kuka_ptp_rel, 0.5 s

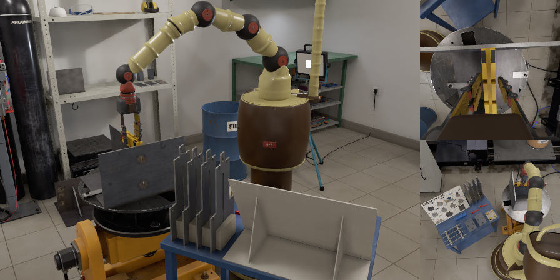R joints 52 45 18 65 0 51 -99, 481 -577 870, 0 0 -100, 73 -69 0, 41. Torso joints 224. Base. Camera 1953 130 1439, -91 -22 -34, -23 97 -1

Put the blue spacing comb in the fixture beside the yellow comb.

PTP_REL {A1 0.12, A2 -0.50, A3 -0.08, A4 0.23, A5 0.04, A6 0.35, A7 -0.14}
GRIP(46.8)
